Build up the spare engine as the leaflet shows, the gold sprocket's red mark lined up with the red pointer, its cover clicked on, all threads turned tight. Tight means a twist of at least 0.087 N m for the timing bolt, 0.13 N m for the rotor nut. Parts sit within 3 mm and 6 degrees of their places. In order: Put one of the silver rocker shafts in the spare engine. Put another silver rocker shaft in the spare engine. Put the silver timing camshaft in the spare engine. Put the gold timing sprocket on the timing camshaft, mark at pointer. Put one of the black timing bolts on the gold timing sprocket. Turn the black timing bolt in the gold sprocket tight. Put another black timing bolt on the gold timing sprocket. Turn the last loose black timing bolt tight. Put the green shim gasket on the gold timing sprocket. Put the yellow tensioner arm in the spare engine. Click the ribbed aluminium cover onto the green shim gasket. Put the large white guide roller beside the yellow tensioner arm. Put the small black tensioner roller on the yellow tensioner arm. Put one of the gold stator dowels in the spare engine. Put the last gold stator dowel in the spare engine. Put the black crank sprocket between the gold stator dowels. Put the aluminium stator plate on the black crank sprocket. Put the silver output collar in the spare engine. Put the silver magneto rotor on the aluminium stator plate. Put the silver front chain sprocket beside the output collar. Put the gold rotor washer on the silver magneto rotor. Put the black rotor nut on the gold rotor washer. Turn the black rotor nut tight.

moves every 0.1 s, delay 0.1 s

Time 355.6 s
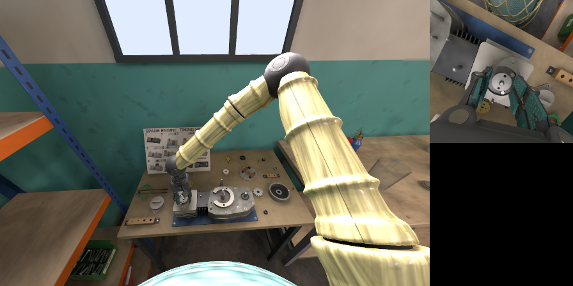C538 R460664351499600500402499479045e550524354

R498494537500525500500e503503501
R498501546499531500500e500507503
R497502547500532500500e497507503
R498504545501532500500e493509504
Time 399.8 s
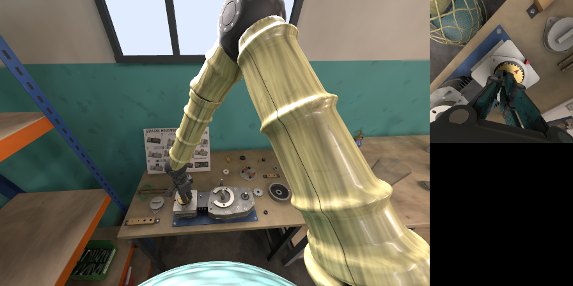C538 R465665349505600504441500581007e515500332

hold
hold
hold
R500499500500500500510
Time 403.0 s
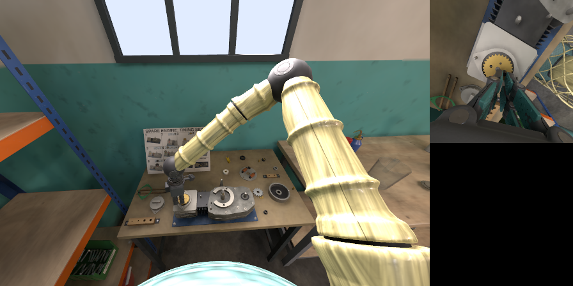C538 R456665346493600499508499400007e549527356

R501500509500550500500e482480489
R503500508500550499500e480479488
R504500507500550499500e479479487
R506500506500551500500e478478485
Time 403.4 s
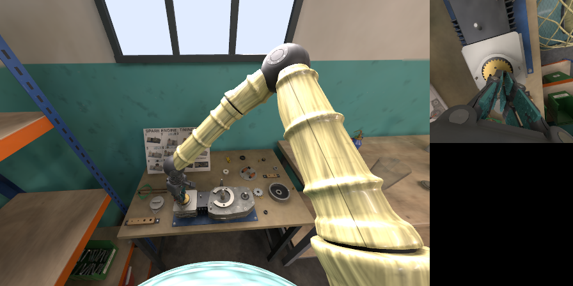C538 R457665349494600504438499421007e541518351

R508500505500551500500e477478484
R509500504500552499500e475478483
R509500502500554499500e472479481
R510500500500557499500e470479479
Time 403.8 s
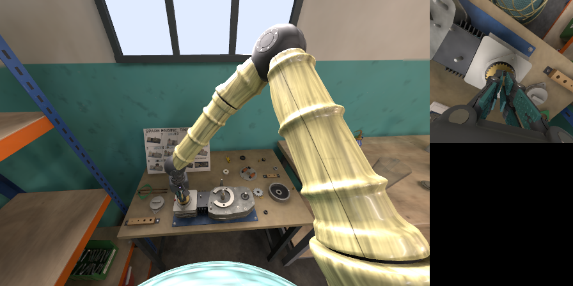C538 R460665351498600506401499488007e532509344

R510499498500559499500e468479477
R510499496500559499500e467481476
R508499494500553499500e471485478
R505499496500532499500e482492487
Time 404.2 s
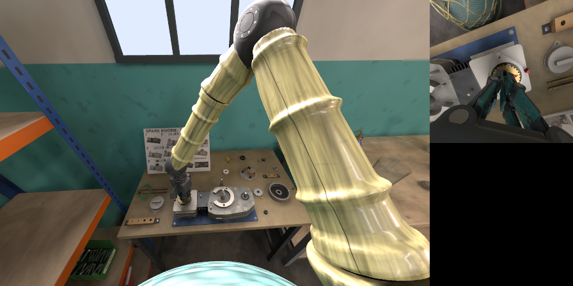C538 R464665350504600504427500569007e519502334

R501500499500511499500e493498495
hold
R501499500
R501499500500500500510
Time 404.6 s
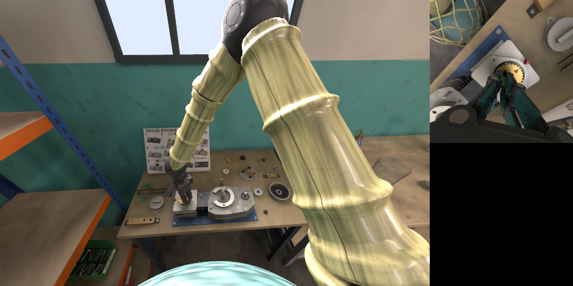C538 R465664349505600503441500581007e517501333

R500499500500500500509
hold
hold
R499500500501494500500
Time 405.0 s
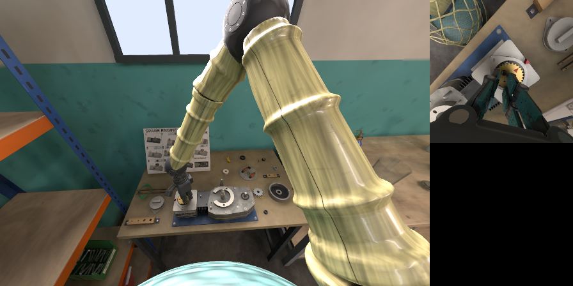C538 R465664349505600503441500581016e518501333

R497499503501472500500e513506510
R494499505500451500500
R493500506500442500500e532518524
R491500504500441500500e531520523
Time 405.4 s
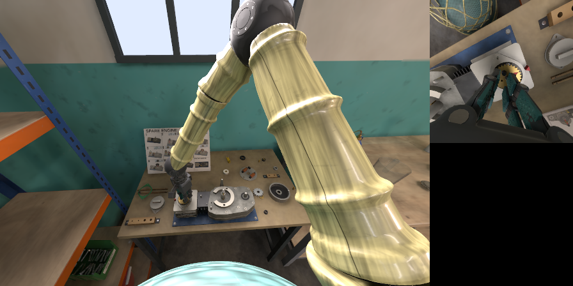C538 R463664351503600506410500543016e527506340

R489500500500443500500e529521521
R490500498501445500500e526521518
R492500497501447501500e524520516
R493500496500448501500e524521516
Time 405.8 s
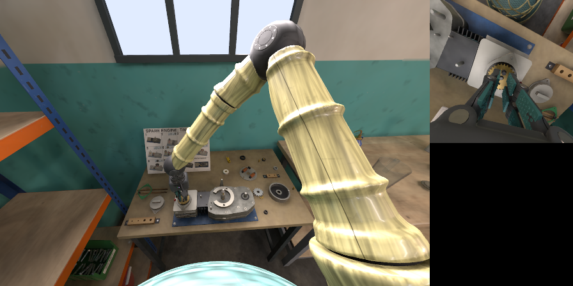C538 R459664351498600506408500460016e538514348

R493500494500449500500e521521515
R494500493500450500500e519520513
R496500492500450500500e517519511
R498500492500450500500e517520510
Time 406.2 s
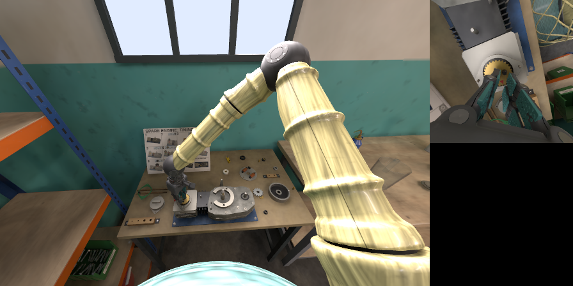C538 R456664348494600502462500408016e547523354

R499500491500451501500e517520510
R501501492500451501500e516519509
R502502491501451500500e515519509
R503501493501460500484
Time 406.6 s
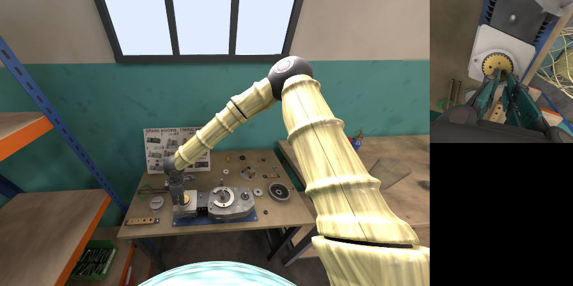C538 R456664345493600497535500406016e553532358

R502500497500479500500
hold
hold
R498500501500509500500
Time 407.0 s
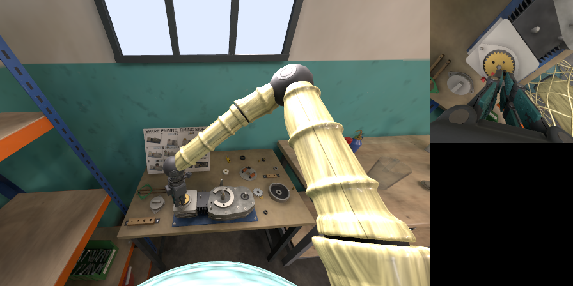C538 R457664344494600496559500419007e555533359

R497500504500529500500e492491496
R496500507500544500500e488486494
R497500508500549500500e485482492
R499500508500549500500e484481491
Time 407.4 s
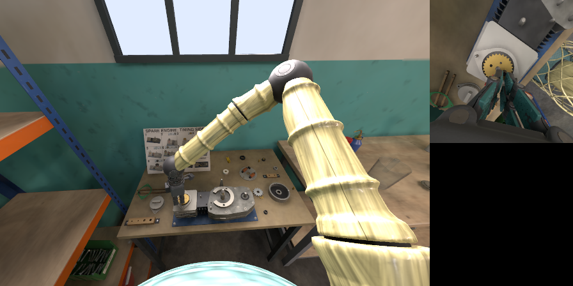C538 R456664346493600498516500401007e550528356

R501500508500550500500e483480490
R503500508500550500500e482481489
R504500508500550499500e480479487
R505500507500550499500e478478486
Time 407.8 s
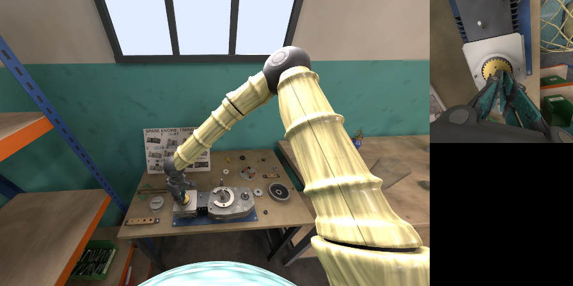C538 R456664349494600503445499417007e543520352

R507500506500552500500e478480486
R508500504500553500500e477479485
R509500502500553499500e474479482
R510500500500555499500e472479480
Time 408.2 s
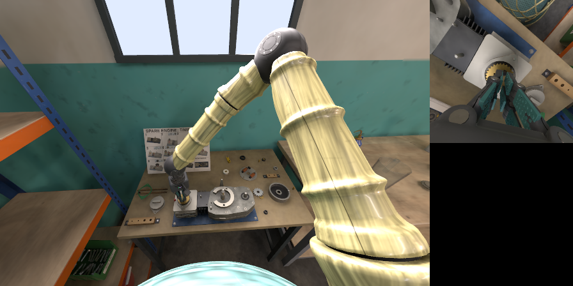C538 R460665351498600506402499481007e534511345

R510500498500558499500e470479479
R509500496500559499500e468480478
R508500494500558499500e469483478
R505499495500541499500
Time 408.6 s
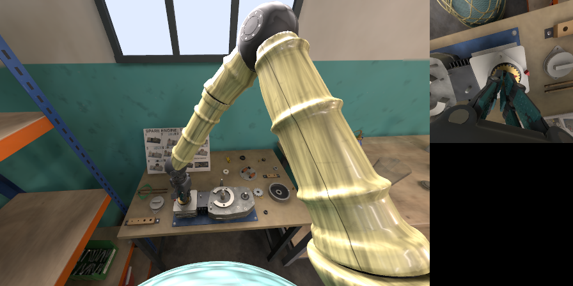C538 R464664350503600505422499562007e521503336

R503499498500518499500
hold
hold
R500500500
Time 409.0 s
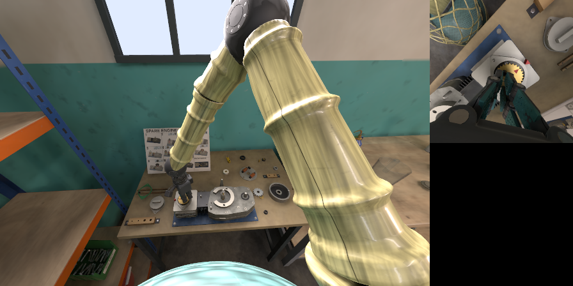C538 R465664349506600504441500581007e519501334

R499500499500500500500
R499500499500500500510
R500500500500500500509
hold
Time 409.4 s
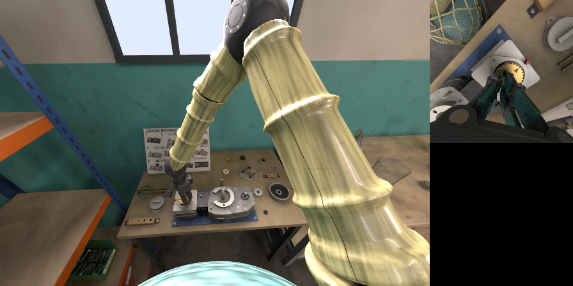C538 R465664349506600504441500581012e518501334

hold
R499499501500490500500
R496499504500468500500e520509514
R494499505500449500500e531516522
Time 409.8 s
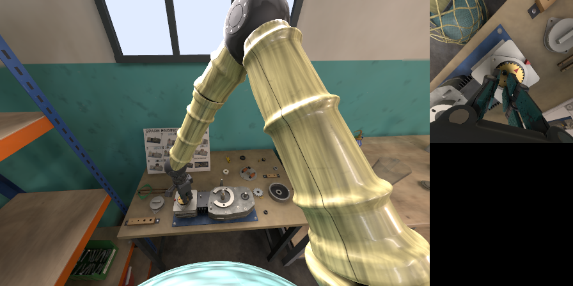C538 R465664350505600505432500573016e522503337

R493500505500442500500e532518523
R491500503500441500500e530520521
R489500501500443500500e527520519
R490500499500445500500e525520517
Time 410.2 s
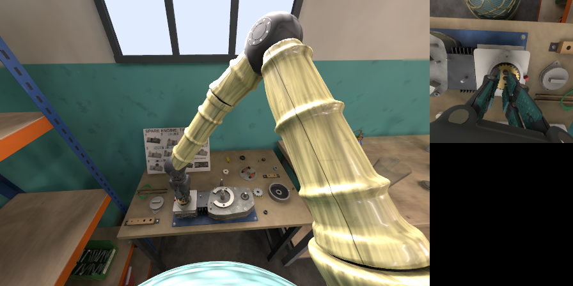C538 R461664351500600507400500496016e535512346

R492500497500447501500e523520516
R493500495500449501500e522520514
R493500494501449500500e520520513
R495500493501450500500e518520512
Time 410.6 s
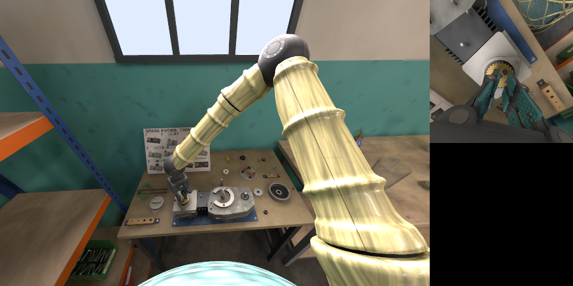C538 R457664350495600504433500426016e544520352

R496500492500450500500e517518511
R498500492500451500500e517519510
R500501491500451500500e515519509
R501501491500450501500e516519509
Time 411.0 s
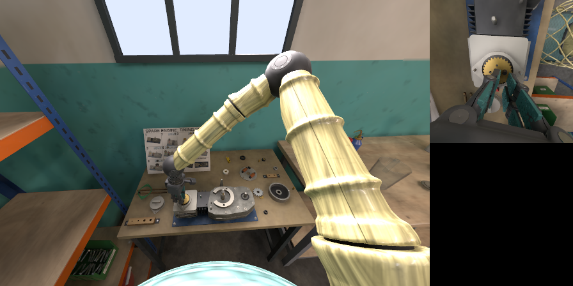C538 R456664346493600500502500400016e551528357

R502501492500450500484e514518508
R502501494500464500500e509512505
R501501497500484500500e504505502
R500500499500496500500
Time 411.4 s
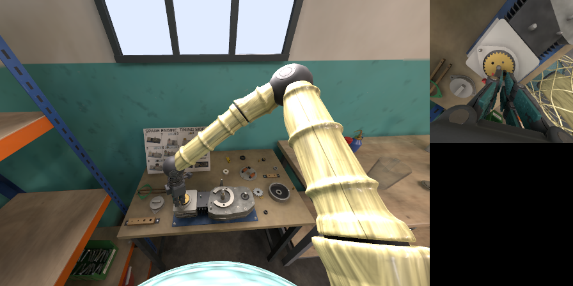C538 R457664344494600496558500419007e555534359

hold
R499500501500513500500
R497500505500534500500e492489496
R496500507500546500500e488486494
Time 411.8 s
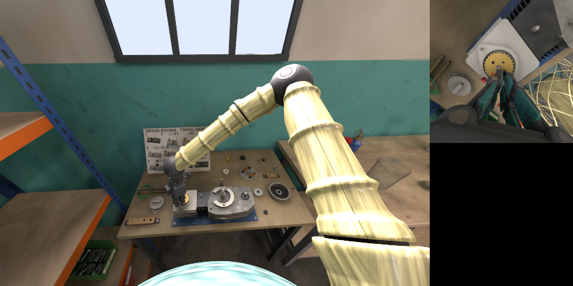C538 R456664344494600496547500412007e553532358

R497500508500549500500e486482492
R499500508500549500500e484481491
R501500509500550500500e483480490
R503500508500550500500e482480489
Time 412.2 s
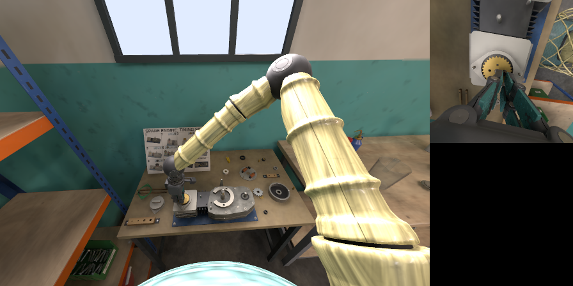C538 R456664348493600501475499403007e547524354

R504500507500550499500e481480488
R506500506500551499500e480480487
R507500505500551499500e479479486
R508499504500552499500e478479485
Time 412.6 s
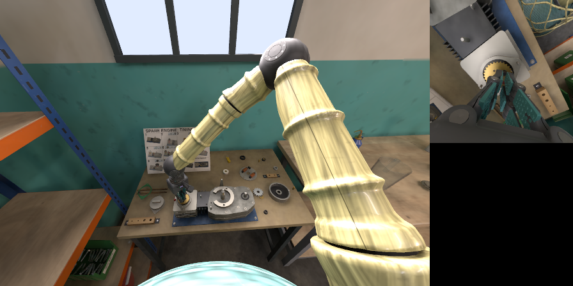C538 R458664351496600505415499447007e539516349

R509499502500554500500e476479483
R510499500500555500500e474479482
R510499498500556499500e472480481
R509499496500558499500e471482479
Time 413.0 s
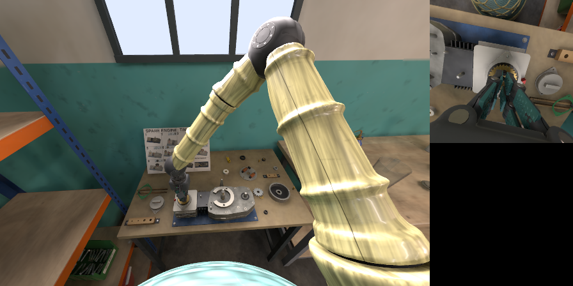C538 R462665351501600506403499526007e528507342

R507499494500557499500e472483479
R505499495500539500500e481489486
R502499498500516500500e492495494
hold
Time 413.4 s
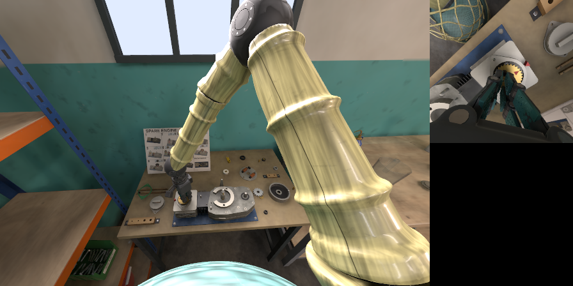C538 R465665349505600504441499581007e520502336

hold
R500500500500500500500
hold
hold
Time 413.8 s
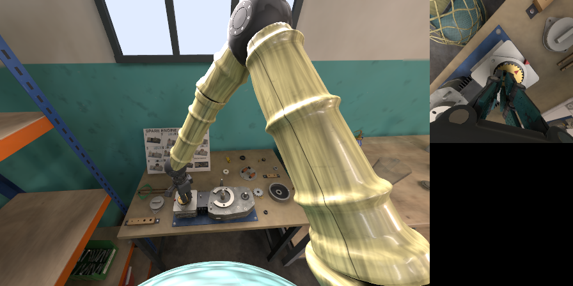C538 R465665349505600504442500581007e520502335

hold
R500500500500500500510
R500500500500500500509
hold
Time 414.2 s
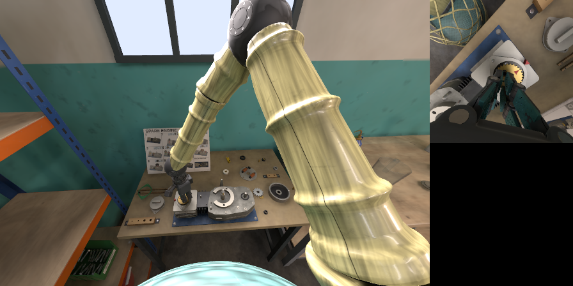C538 R464665349505600504442500581016e520502336

hold
hold
R498499501500485499500
R495498503501462499500e515508511
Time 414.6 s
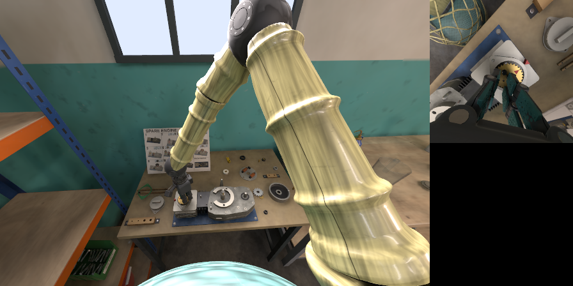C538 R464664350505600504435500576016e521503336

R493498504502448499500e521511515
R493499504502445499500e522513516
R492500502502445500500e521514515
R491500500502445500500e522514514
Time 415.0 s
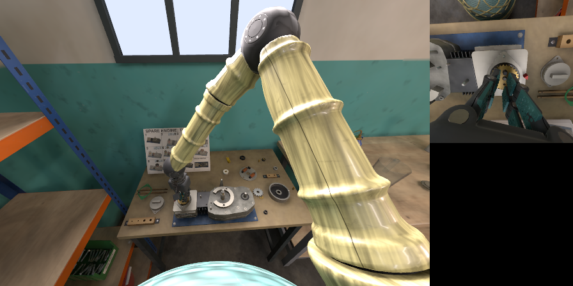C538 R461664351500600509400500505016e530508343

R491500498502445500500e522514513
R492500496501446501500e523515514
R494500496501449501500e524516514
R495501494501450501500e524518514
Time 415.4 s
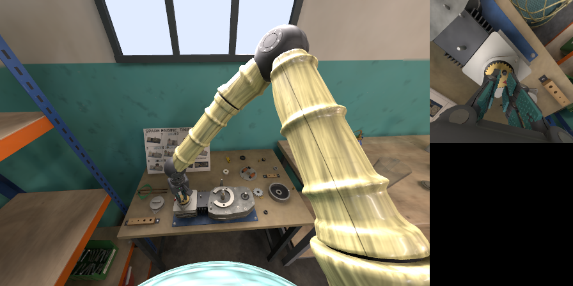C538 R457664350492599508427500432016e540515349

R496502495501457501500e521518512
R498501497501476501500e513510507
hold
hold
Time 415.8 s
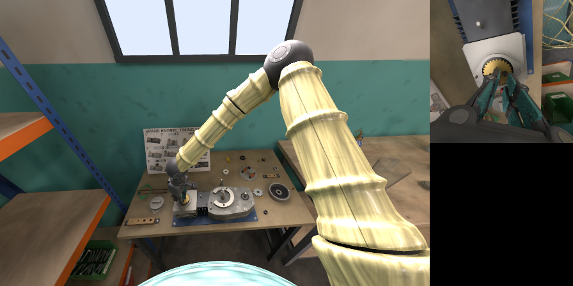C538 R456665348488599505460500408016e546520352

hold
hold
hold
hold
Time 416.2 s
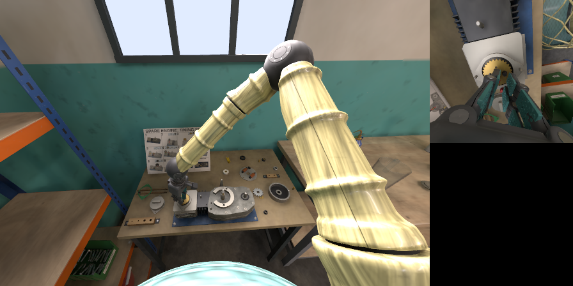C538 R456665348488599505459500409016e546520352

R499501500
hold
hold
hold
hold
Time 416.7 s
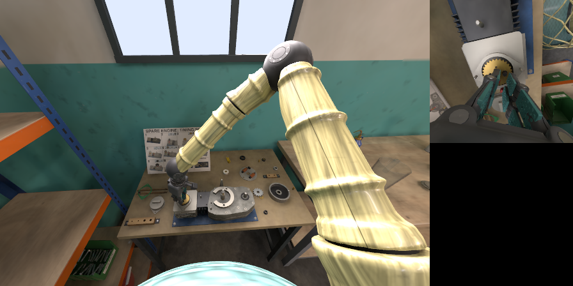C538 R456665348488599505459500409016e545520352

hold
R500500500500500500484
hold
hold
hold
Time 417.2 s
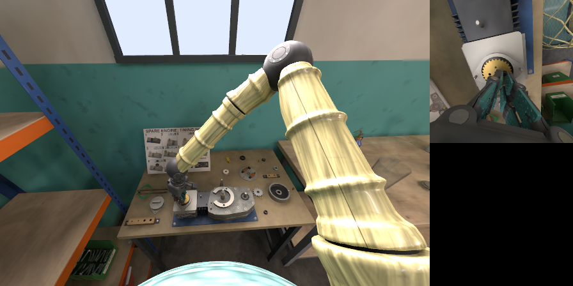C538 R456665348488599505459500409007e545520352

R500500500500502500500
R501500502500512500500
R502500503500523500500
R503500504500529500500e487488492
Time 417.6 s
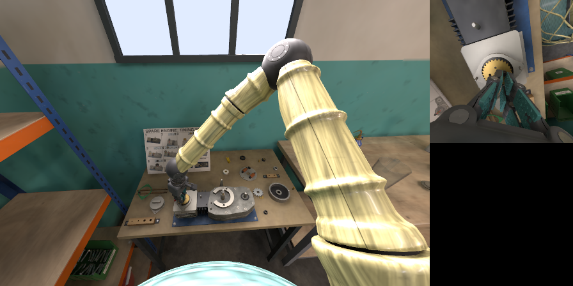C538 R457665349489599507444499417007e543518351

R504499503500530500500e487489492
R505499503500530500500e486489491
R506500503500530499500e484489491
R506500502500530499500e484490491
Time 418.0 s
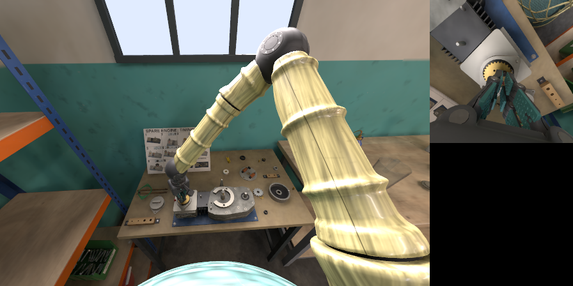C538 R458665350492599511414499450007e537513347

R506500502500530499500e485490491
R507500501500530499500e485491491
R507500501500530499500
R507500501500530499500
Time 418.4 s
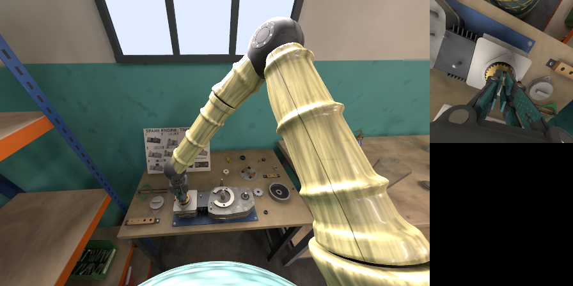C538 R460665351498599513400499492008e531509344

R507500501500528499500e488494493
R506500501500517499500e493497496
R504500500500506499500
hold
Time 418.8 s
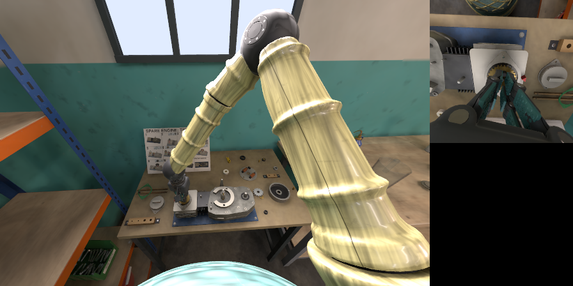C538 R461665351501599512402498519008e528507342

hold
R502500501500487498500
R501500501500477499500e512505507
R501500501500483499500
